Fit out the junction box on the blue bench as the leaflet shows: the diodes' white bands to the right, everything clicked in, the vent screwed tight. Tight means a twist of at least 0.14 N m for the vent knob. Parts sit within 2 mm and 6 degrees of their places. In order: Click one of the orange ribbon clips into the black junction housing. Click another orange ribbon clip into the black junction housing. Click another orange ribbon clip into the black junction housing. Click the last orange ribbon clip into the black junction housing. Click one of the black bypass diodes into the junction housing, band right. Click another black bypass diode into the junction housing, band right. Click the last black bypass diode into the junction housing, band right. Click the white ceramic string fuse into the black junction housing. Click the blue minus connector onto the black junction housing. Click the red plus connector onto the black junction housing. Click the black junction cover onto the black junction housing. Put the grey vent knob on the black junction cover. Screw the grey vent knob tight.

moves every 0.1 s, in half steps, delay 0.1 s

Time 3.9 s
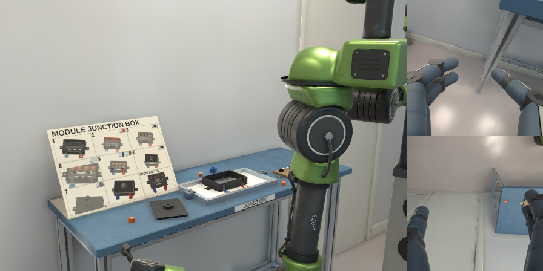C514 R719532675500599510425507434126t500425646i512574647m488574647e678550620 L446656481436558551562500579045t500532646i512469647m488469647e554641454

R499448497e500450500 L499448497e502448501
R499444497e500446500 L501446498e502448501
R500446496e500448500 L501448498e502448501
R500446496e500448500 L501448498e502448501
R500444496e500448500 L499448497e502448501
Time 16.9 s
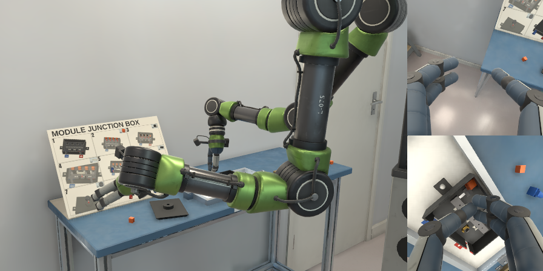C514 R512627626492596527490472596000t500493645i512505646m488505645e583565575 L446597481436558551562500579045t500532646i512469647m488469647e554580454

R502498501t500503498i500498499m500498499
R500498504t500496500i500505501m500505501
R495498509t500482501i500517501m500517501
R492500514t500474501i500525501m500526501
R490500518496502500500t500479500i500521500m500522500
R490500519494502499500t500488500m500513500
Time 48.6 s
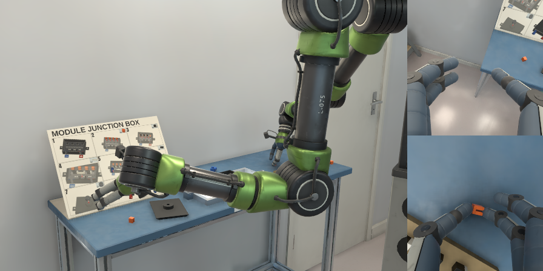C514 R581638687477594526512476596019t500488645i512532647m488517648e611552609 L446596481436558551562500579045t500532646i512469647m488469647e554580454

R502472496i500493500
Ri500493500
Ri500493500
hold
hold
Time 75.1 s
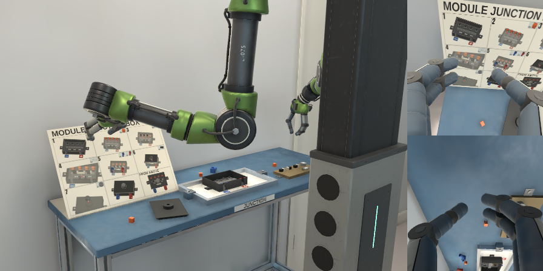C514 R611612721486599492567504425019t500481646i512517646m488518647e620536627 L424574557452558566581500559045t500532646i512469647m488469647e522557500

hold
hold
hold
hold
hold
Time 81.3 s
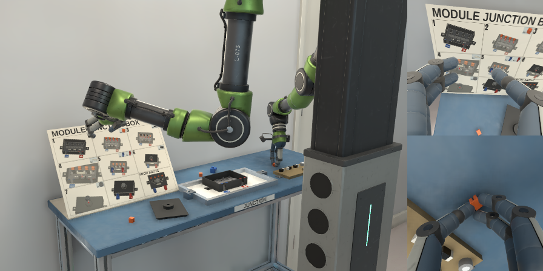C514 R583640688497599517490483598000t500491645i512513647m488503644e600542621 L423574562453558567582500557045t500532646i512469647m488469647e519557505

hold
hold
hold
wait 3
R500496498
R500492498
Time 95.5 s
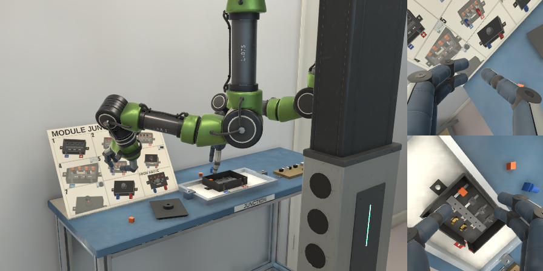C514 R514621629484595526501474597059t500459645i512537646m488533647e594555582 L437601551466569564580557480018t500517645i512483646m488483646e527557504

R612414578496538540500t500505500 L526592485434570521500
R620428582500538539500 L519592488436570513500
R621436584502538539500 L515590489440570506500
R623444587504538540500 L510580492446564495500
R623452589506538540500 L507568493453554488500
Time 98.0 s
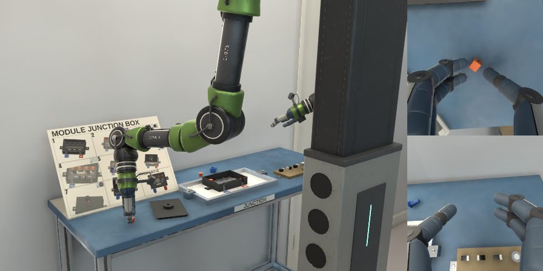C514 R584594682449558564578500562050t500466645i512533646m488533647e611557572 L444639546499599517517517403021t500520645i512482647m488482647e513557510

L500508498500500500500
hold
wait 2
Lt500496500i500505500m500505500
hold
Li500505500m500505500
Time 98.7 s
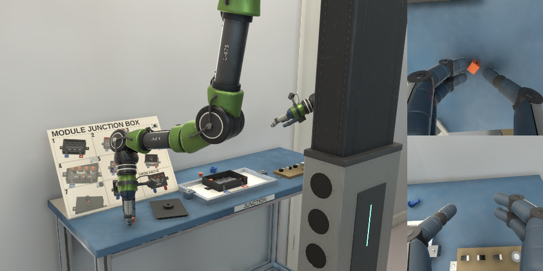C514 R584594682449558564578500562050t500466645i512533646m488533647e611557572 L444640546498599517517517403019t500518645i512483647m488483647e512557511

Lt500496501i500505500m500505500
Li500505500m500505500
Lt500496500i500505500m500505500
Lt500500499i500501500m500505500
Lt500501500m500505500
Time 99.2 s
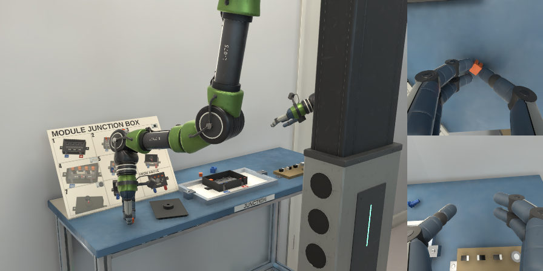C514 R584594682449558564578500562050t500466645i512533646m488533647e611557572 L444640546498599517517517403006t500513646i512489647m488490647e512557511

Lt500497499i500504498m500501499
Lt500493498i500507497m500502498
Lt500490496i500509496m500504497
Li500509497
Lt500493497
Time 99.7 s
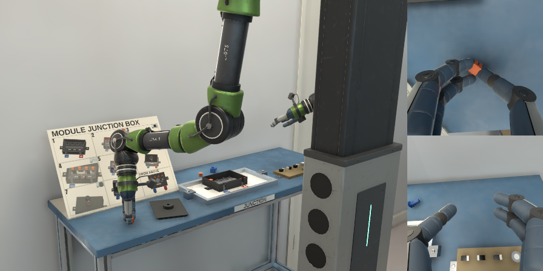C514 R584594682449558564578500562050t500466645i512533646m488533647e611557572 L444640546499599517517517403002t500511645i512489647m488495645e512557511

Lt500494498m500501500
Li500510496
hold
hold
hold
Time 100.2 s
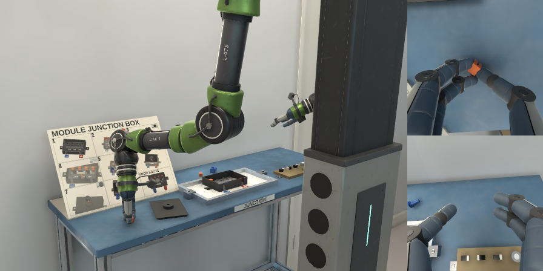C514 R584594682449558564578500562050t500466645i512533646m488533647e611557572 L444640546499599517517517403000t500510645i512488647m488498644e512557511

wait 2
L500498498
L500494498
L500488498
L500484498
L502478498
L502468498
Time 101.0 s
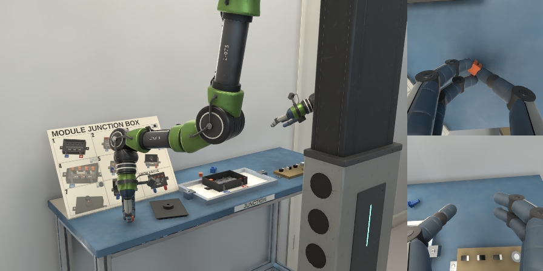C514 R584594682449558564578500562050t500466645i512533646m488533647e611557572 L444639546498599517517517403000t500510645i512488647m488498644e513557510

L502468500
hold
hold
L500498498
hold
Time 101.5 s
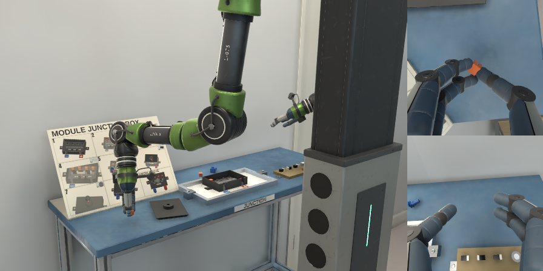C514 R584594682449558564578500562050t500466645i512533646m488533647e611557572 L444634546498599517517517403000t500510645i512488647m488498644e514557510

hold
L523488519503492505500t500495498i500511495
L544476544509484508500
L573470572514476511500
L589468592520470512500
L601474605521468506500
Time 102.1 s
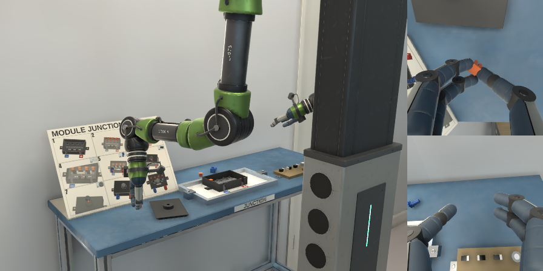C514 R584594682449558564578500562050t500466645i512533646m488533647e611557572 L452630554492597521525523406000t500511645i512489647m488498644e518557508

L606478610518466500500
L606484612516466493500
L606486612513466488500
L605490614513466488500
L607492614511464488500
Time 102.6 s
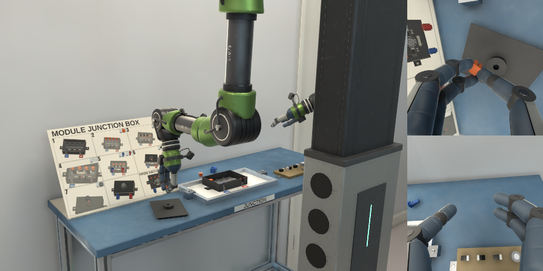C514 R584594682449558564578500562050t500466645i512533646m488533647e611557572 L474626579485595529548532418000t500511645i512489647m488498644e522557505

R501498496 L607492614509464488500
L607494614505464487500
L607496616500464488500
L607500616494464489500
L606502618492464490500
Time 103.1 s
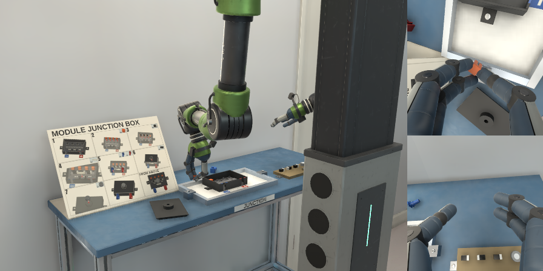C514 R584594682449558564579500562050t500466645i512533646m488533647e611557572 L496625603484595527570530435000t500511645i512489647m488498644e518557516

L607504616491464492500
L607506614495466495500
L604508609501466496500
L592512597502470498500
L577514581504474499500
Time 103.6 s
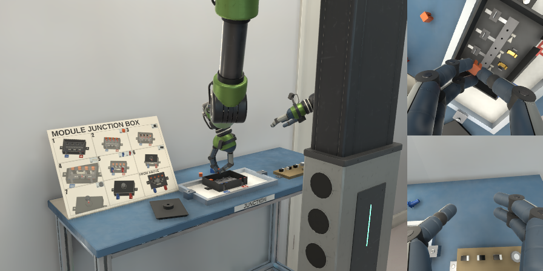C514 R584594682449558564579500562050t500466645i512533646m488533647e611557572 L519627628481597518585525454000t500511645i512489647m488498644e519551539

L557514561504480499500
L537510540504486499500
L518506522
hold
hold
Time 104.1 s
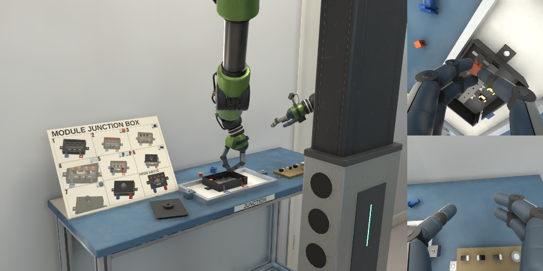C514 R584594682449558564578500562050t500466645i512533646m488533647e611557572 L529630639479596517590526465000t500511645i512489647m488498644e523544553

hold
L501498496
hold
L500506498500498500500
L498518500500498502500
L498526500499498504500
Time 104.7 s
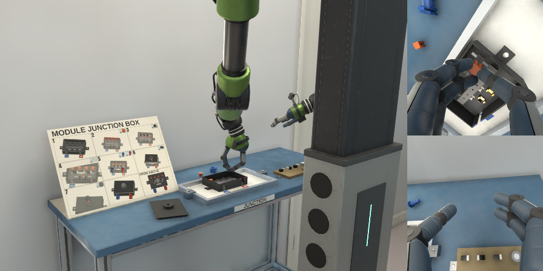C514 R584594682449558564578500562050t500466645i512533646m488533647e611557572 L529631639479596518590526466000t500511645i512489647m488498644e523544553

L498524498
L498516498
L499510496
L499508496
L498506498
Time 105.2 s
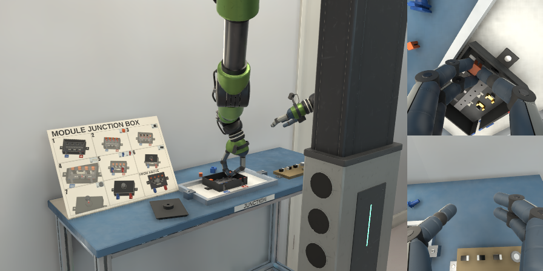C514 R584594682449558564578500562050t500466645i512533646m488533647e611557572 L529635639478596517590527466000t500511645i512489647m488498644e523542556

L500506498
L500504498
L500502498
hold
hold
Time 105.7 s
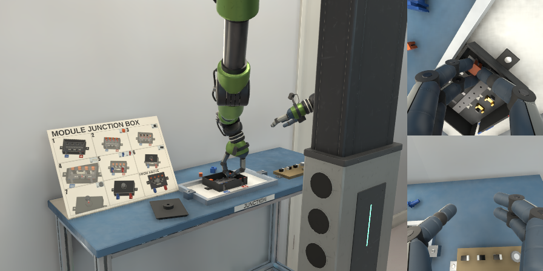C514 R584594682449558564578500562050t500466645i512533646m488533647e611557572 L529636639478596517590527466000t500511645i512489647m488498644e523541557

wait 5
L499498496t500497499i500505498
Lt500499500i500501500
L501496496t500501500i500499500m500498500
L501496496t500503500i500497500m500497500
Lt500504499i500496499m500495500
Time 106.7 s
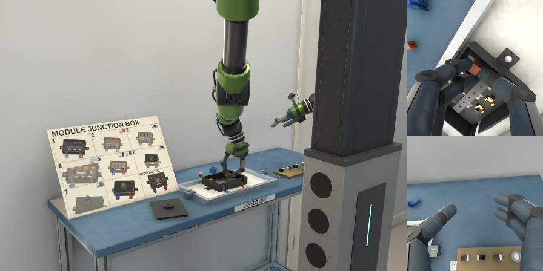C514 R584594682449558564578500562050t500466645i512533646m488533647e611557572 L528636639478596517590527466002t500512645i512488647m488497644e523541557

Lt500503500i500497500
Lt500503500
Lm500499500
Lt500503500i500498500
L501498496t500503501
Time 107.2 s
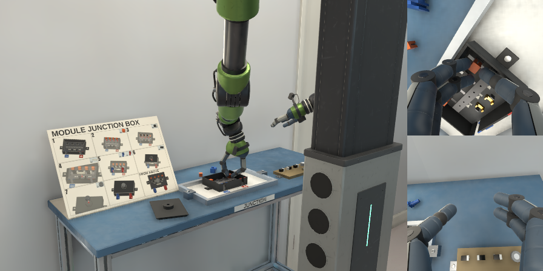C514 R584594682449558564578500562050t500466645i512533646m488533647e611557572 L529636639478596517590527466008t500514644i512486646m488493644e523542557

L501496494t500503501i500497500
L501492494i500497501
L501490494t500503501i500499500
L501486496t500502501i500501500
L498484498t500499500m500495501
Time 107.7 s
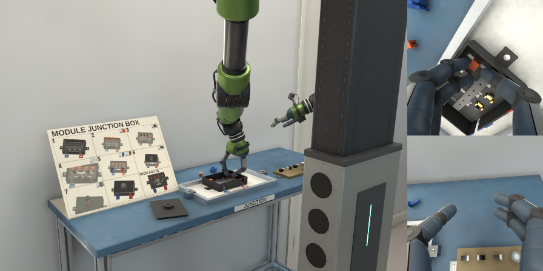C514 R584594682449558564578500562050t500466645i512533646m488533647e611557572 L529635639478596517590527466012t500517645i512483647m488493644e523542556

L498486498m500494502
L498488498t500499500i500501500m500494502
hold
hold
L500498498
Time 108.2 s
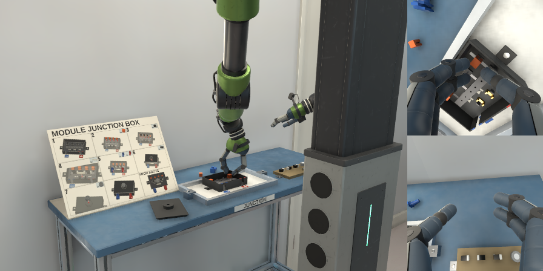C514 R584594682449558564578500562050t500466645i512533646m488533647e611557572 L529633639478596517590527466013t500516645i512485646m488487646e523543554

Lm500499500
hold
L501498494496500499500
L507496487488500500500
L510498484480502498500
L512500482478504498500
L507504485482504498500
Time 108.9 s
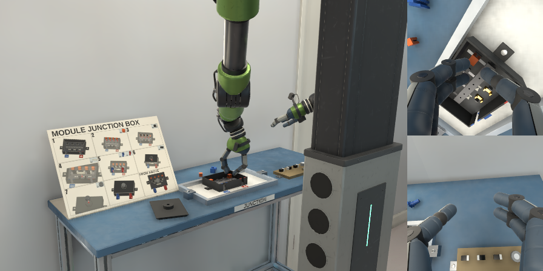C514 R584594682449558564578500562050t500466645i512533646m488533647e611557572 L530633637478597512590525464014t500516645i512485646m488485646e524542557

L504508489
L501510494496500499500
L499512496
L498512498
L499516496
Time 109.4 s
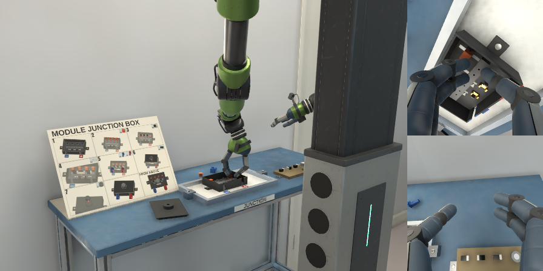C514 R584594682449558564578500562050t500466645i512533646m488533647e611557572 L531635636479598504590521461014t500516645i512485646m488485646e524537563

L499518496
L499520496498500500500i500498502
L499520496i500498503
Li500498504
Li500497505
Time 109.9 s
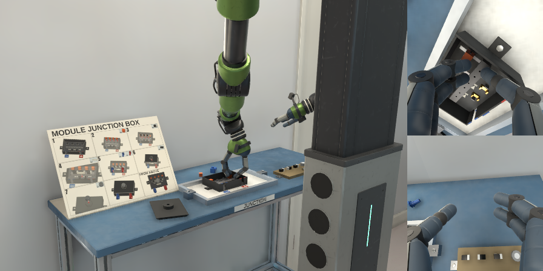C514 R584594681449557564578500562050t500466645i512533646m488533647e611557572 L530636636478598505590522462013t500516645i512487643m488485646e524535565

Li500496506
hold
Li500495507
L501516494498502498500i500494507
L501512494500502498500i500493507
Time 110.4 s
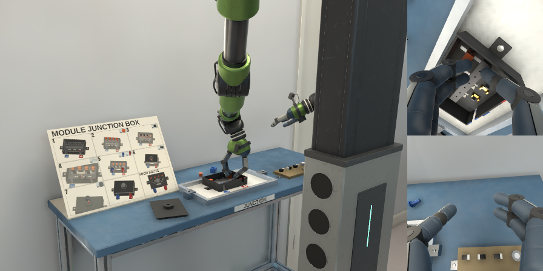C514 R584594681449557564578500562050t500466645i512533646m488533647e611557572 L530635636478597505590522462013t500516645i512487644m488485646e524535565

L498506498502502498500i500492507
L495496503506502499500
L491496512510502500500i500492505
L488502518516504501500i500492504
L489508514516502501500
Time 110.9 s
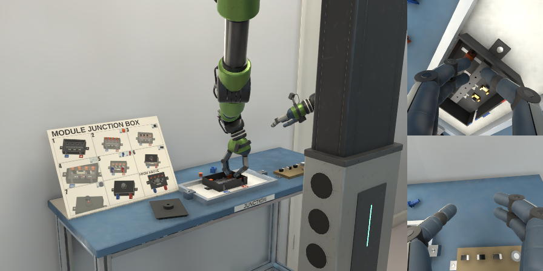C514 R584594682449558564579500562050t500466645i512533646m488533647e611557572 L530634637478597510590524462014t500516645i512485649m488485646e524540560

L493510507i500499499
L496508501i500500497
Li500499497
Lt500501501
hold
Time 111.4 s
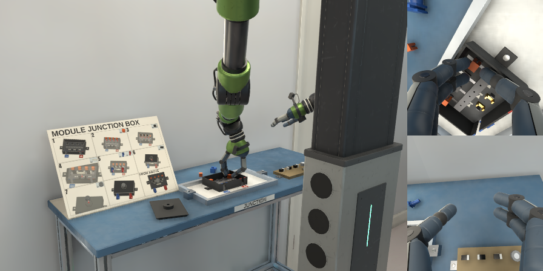C514 R584594682449558564578500562050t500466645i512533646m488533647e611557572 L529636639478596517589527463012t500515645i512485647m488485646e524540558

Lt500503502i500498500
hold
Lt500497501i500503501m500504501
L498504500t500496501
Lt500495500i500504500m500505500
Lt500494500i500499500m500506500
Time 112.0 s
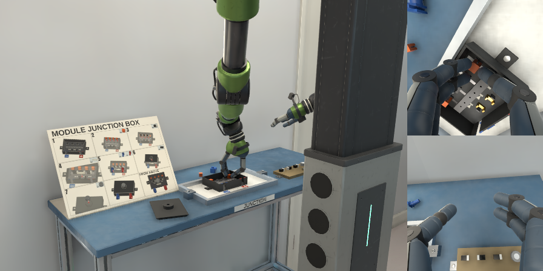C514 R584594682449558564578500562050t500466645i512533646m488533647e611557572 L529636639478596516589527463007t500511646i512488647m488488647e523540559

Lt500499500i500499500m500506500
Lt500498499i500501500m500503500
L496500499t500495497i500504499m500502498
L498496500t500492496i500506498m500503497
L498494500t500490496i500507498m500504498
hold
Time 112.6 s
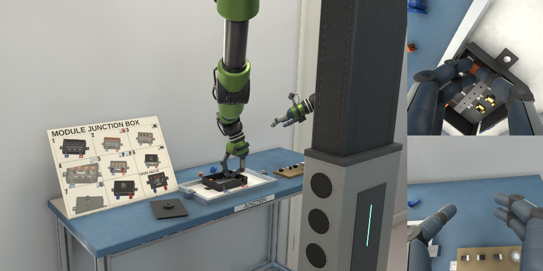C514 R584594682449558564578500562050t500466645i512533646m488533647e611557572 L529636639478596516589527463000t500509645i512488646m488495645e523540559

L498492500i500507497m500502499
hold
hold
Lt500494497i500503499m500499500
Lt500494497
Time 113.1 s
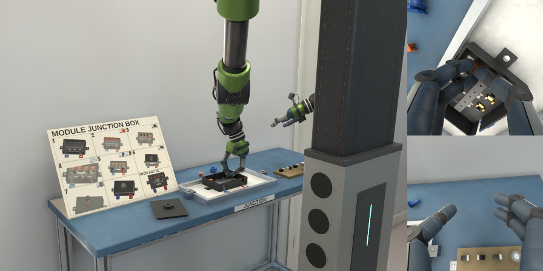C514 R584594682449558564578500562050t500466645i512533646m488533647e611557572 L529636639478596516589527463000t500508645i512490645m488497644e524540558

hold
R514496501499506496500t500508500i500492500m500491500 L496498499t500497499i500502500
R541488508496520489500t500512500i500488500m500488500 L496500499t500500501i500499500
R576490516492536480500t500512500i500488500m500488500 Lt500501500i500498500m500499500
R605502524489550475500t500502500i500498500m500498500 L498498500t500502499i500496500m500497500
R625522530483558472500t500505499i500496499m500495499 L498490500t500503499i500495500m500496500
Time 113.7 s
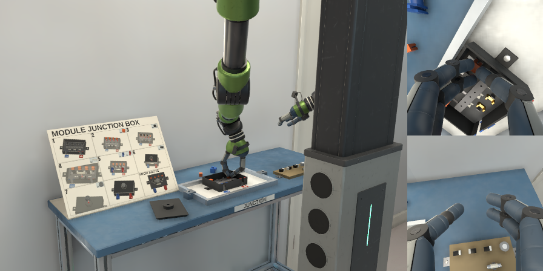C514 R592593684462563568586496551028t500477645i512522647m488522647e611557571 L529636639478596516589527463000t500510646i512490645m488496644e523540559

R632540533480562469500t500501500i500499500m500499500 L498478500t500509500i500491501m500490501
R632552535477564471500t500504499i500496499m500496499 L497462495502498498500t500519500i500484501m500481502
R628564533475566472500t500502500i500498500m500498500 L492450490507494495500t500522500i500479501m500476502
R624574532472566476500t500501500i500499500 L481438482509490494500t500515500i500486500
R618582531470566477500t500504499i500497499m500496499 L465432470512486492500i500494500
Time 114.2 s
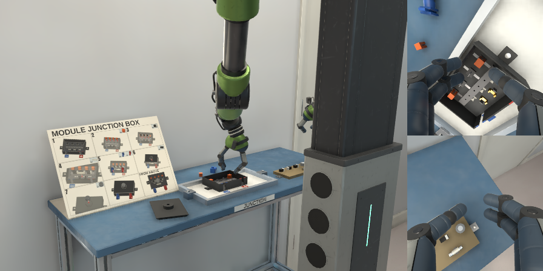C514 R621604692508577563598481510022t500480645i512519646m488519646e612557574 L528629639479596518590526466041t500531646i512470647m488474646e523543554

R608590531467566481500t500500501i500500501m500499500 L449430459514484491500i500499500
R596598528466562485500t500503500i500498500m500498500 L431430447519480490500m500498500
R577594524469556490500t500499500i500501500m500500501 L413432435520478490500
R556584516475546493500t500499500i500500501m500501500 L399434424523474488500
R537564510481534494500t500498501i500500501 L391438416525474489500
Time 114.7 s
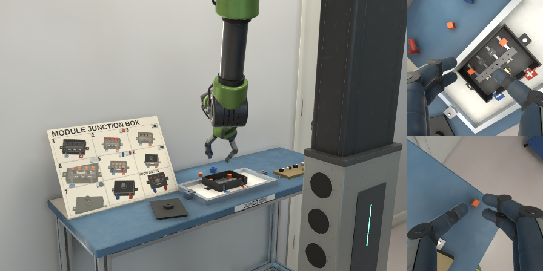C514 R643625698540586532591468473019t500482645i512518646m488517646e616555591 L515614630483595527596523481050t500534646i512467646m488468647e519552534

R522546504486524497500 L386442411526472491500
R512528502492514498500 L382448408526474493500
L380454408528472494500
L380460408528472494500
L380464408527472495500
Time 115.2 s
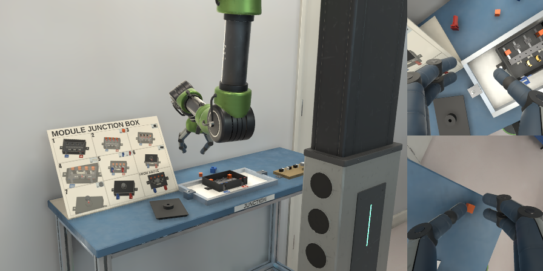C514 R648633699545587519586464463021t500480646i512518647m488518646e618552601 L490603612483589542598517504050t500534646i512467646m488467647e519557511

L380468408527472495500
L378472407527472497500
L378476407529472498500
L376478407529472500500
L376482407528472502500
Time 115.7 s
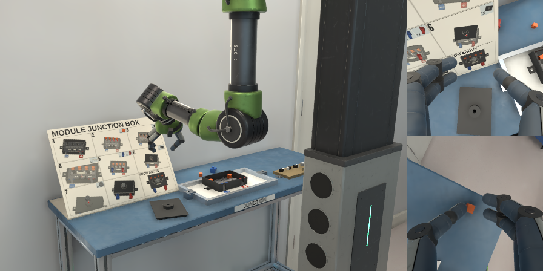C514 R648633699545587519586464463021t500480646i512518647m488518646e618552602 L464596593476579556596510527050t500534646i512467646m488467647e526557501

L376484407528472504500
L378490407528472504500
L380494410528472504500
L389500416524474505500
L401504424522478504500
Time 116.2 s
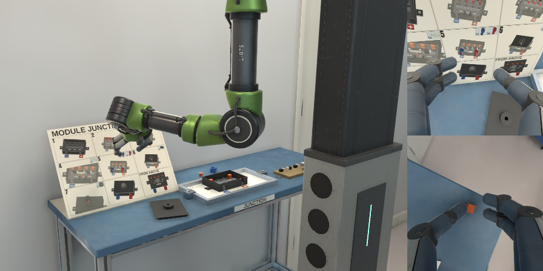C514 R648633699545587519586464463021t500480646i512518647m488518646e618552602 L438593574463566565588503547050t500534646i512467646m488467647e526557503

L419508438517482506500
L439510451514486503500
L460510467507490504500
hold
L493502493
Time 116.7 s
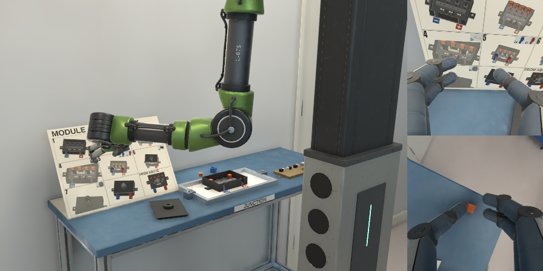C514 R647633699545587519586464463021t500480646i512518647m488518646e618552602 L423595563454558568583500556050t500534646i512467646m488467647e520557505

L498500498500498500500
L500498498
hold
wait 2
L500500498
R499498496
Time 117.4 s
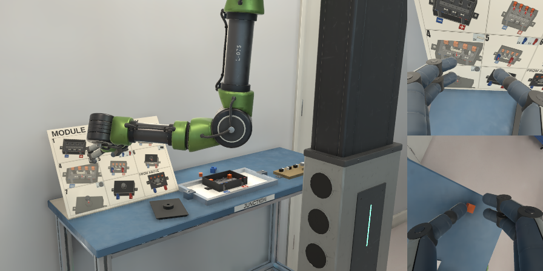C514 R648633699545587519586464463021t500480646i512518647m488518646e618552602 L423595562453558567582500557050t500534646i512467646m488467647e520557505

L502500498
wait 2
L500500498
hold
R500500498
R502514500
R502526500500498500500
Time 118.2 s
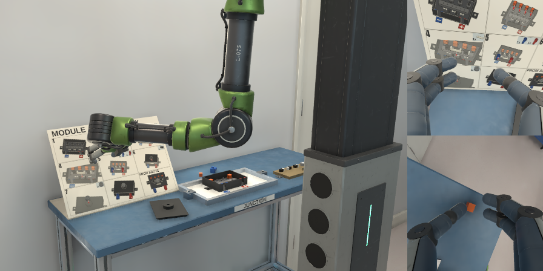C514 R647633699545587519586464463021t500480646i512518647m488518646e618552601 L423595563453558567582500557050t500534646i512467646m488467647e520557505

R502530500
R502524498
R502516498
R500512498
hold
